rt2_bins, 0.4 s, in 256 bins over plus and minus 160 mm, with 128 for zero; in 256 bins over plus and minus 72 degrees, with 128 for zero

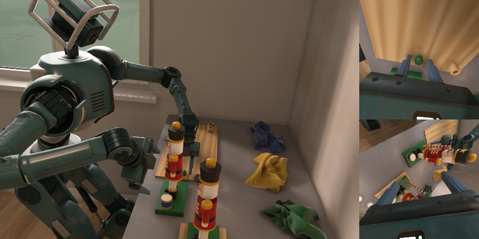R 356 -284 979, 26 63 -73, 10 73 67, 110. L 429 70 760, 0 -18 -98, 100 0 0, 40. Base. Camera 500 -1062 1501, -8 91 -41, 99 11 5

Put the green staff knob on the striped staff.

0 128 128 128 128 128 128 0 127 128 127 128 129 128 224 128 128 128
